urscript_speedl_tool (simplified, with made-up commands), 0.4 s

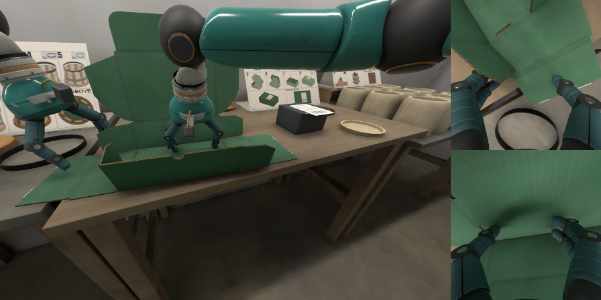R -80 192 352, -10 93 37, -99 -5 -15, 85, tips 0 -52 146, 12 51 147, -12 50 146. L -318 173 298, 20 98 9, -31 14 -94, 86, tips 0 52 146, 12 -52 146, -12 -50 147. Base. Head -15 31. Camera 993, 0 51 86, 100 0 0

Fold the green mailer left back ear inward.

right: speedl(in_tool([0.000, 0.000, 0.000, 0.00, 0.00, 0.00]), a=5)
right: rq_move(112)
right: set_thumb([0.000, 0.000, 0.000])
right: set_index([0.000, 0.000, 0.000])
right: set_middle([0.000, 0.000, 0.000])
left: speedl(in_tool([0.067, 0.035, 0.010, -0.07, -0.39, 0.56]), a=5)
left: rq_move(82)
left: set_thumb([0.000, 0.000, 0.000])
left: set_index([0.000, 0.004, 0.001])
left: set_middle([0.000, 0.000, 0.000])
set_base([0.000, 0.000, 0.000])
set_head([0.00, 0.00])
